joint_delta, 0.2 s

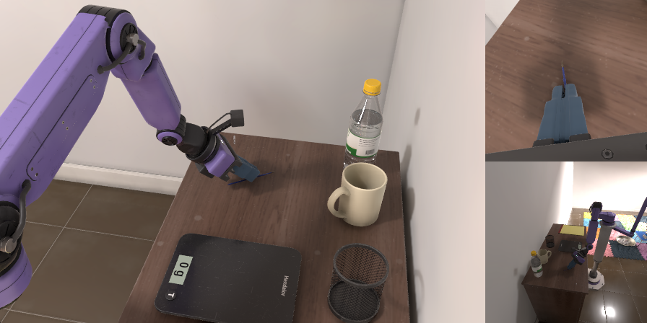R joints 48 -84 66 89 -106 33 -34, 573 112 25, 69 -14 -71, -19 -98 0, 2. Camera 129 -543 687, 43 66 -62, 83 -55 -1

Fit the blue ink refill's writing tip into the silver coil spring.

R418546486494604529455499
